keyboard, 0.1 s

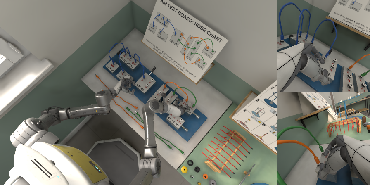R 200 1208 315, 57 59 57, 72 -2 -70, 15, tips 16 28 122, 18 73 123, 7 47 73, -11 45 65. L -114 1206 425, 84 55 -5, -5 -2 -100, 10, tips 17 -32 122, 18 -69 123, 7 -47 80, -11 -44 71. Base. Camera 2036, -7 95 31, 100 7 0

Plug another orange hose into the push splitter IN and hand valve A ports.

R> a13 s10 k3 q2 l1 x1 middle 0 0 1 ring 0 0 2 L> a21 f6 s5 i3 j1
